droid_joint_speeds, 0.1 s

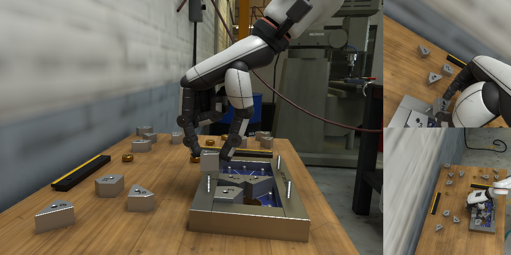R joints -18 -6 124 -39 33 41, 568 133 107, 4 4 -100, 99 -14 3, 17, tips 22 39 176, 22 90 178, 9 64 89, -14 60 80, -31 59 73. Torso joints 455. Base. Camera 520 618 243, 16 -97 -20, -99 -16 1

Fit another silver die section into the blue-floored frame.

[-0.16, -0.12, 0.21, -0.40, 0.22, 0.53, 0.99, 0.000, 0.000, 0.000, 0.000, 0.000, 0.000, 0.000, 0.000, 0.000, 0.000, 0.000, 0.000, 0.000, 0.000, 0.000, 0.000, 0.000, 0.000, 0.00]
